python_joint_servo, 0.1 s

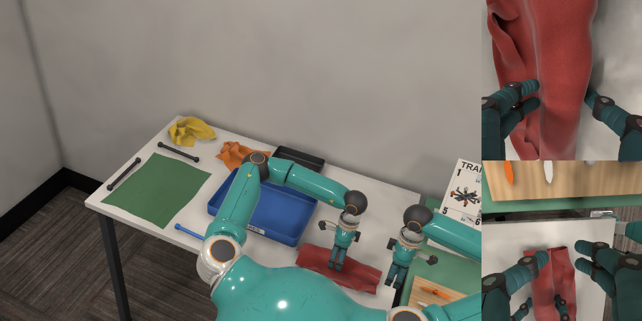R joints 124 84 -67 136 113 -92 -98, 361 -190 101, -1 0 -100, -100 1 1, 29, tips 0 -24 145, 12 23 147, -12 23 147. L joints 127 40 -81 106 -77 85 92, 414 -26 22, -7 0 -100, 100 -1 -7, 50, tips 0 34 145, 12 -33 147, -12 -33 147. Torso joints 322. Base. Camera -567 -84 1163, 71 29 -64, 42 -91 5
right.servo_j([2.164, 1.471, -1.167, 2.373, 1.977, -1.614, -1.705])
right.gripper.move(0.029)
right.move_thumb(0.000, -0.024, 0.145)
right.move_index(0.012, 0.023, 0.147)
right.move_middle(-0.012, 0.023, 0.147)
left.servo_j([2.219, 0.699, -1.413, 1.846, -1.351, 1.478, 1.607])
left.gripper.move(0.050)
left.move_thumb(0.000, 0.034, 0.145)
left.move_index(0.012, -0.033, 0.147)
left.move_middle(-0.012, -0.033, 0.147)
torso.move(0.322)
base.move(0.000, 0.000, 0.000)

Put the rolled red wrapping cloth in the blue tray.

right.gripper.move(0.030)
left.servo_j([2.216, 0.699, -1.415, 1.846, -1.354, 1.476, 1.607])
left.move_thumb(0.000, 0.034, 0.146)
left.move_middle(-0.012, -0.033, 0.146)
